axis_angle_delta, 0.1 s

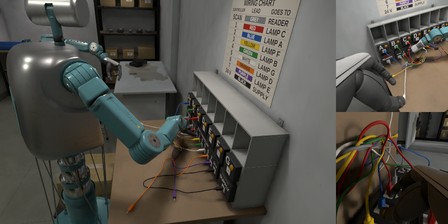R 573 -267 70, 70 -29 -65, 38 92 0, 14, tips 15 27 124, 15 68 125, 6 44 74. L 360 197 289, -23 -46 -86, -83 56 -8, 16, tips 15 -25 124, 16 -68 125, 6 -43 74. Base. Camera -150 -930 692, 57 69 -46, 78 -62 3

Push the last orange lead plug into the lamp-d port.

right position: 0.8 -0.2 -1.2; rotation: 0.44 -0.78 0.45 0.1; gripper: 1.3; thumb: 0.0 0.0 0.0; index: 0.0 0.0 0.0; middle: 0.0 -0.1 -0.1
left position: 0.0 0.0 0.0; gripper: 1.6; thumb: 0.0 0.0 0.0; index: 0.0 0.0 0.0; middle: 0.0 0.0 0.0
base: 0.0 0.0 0.0
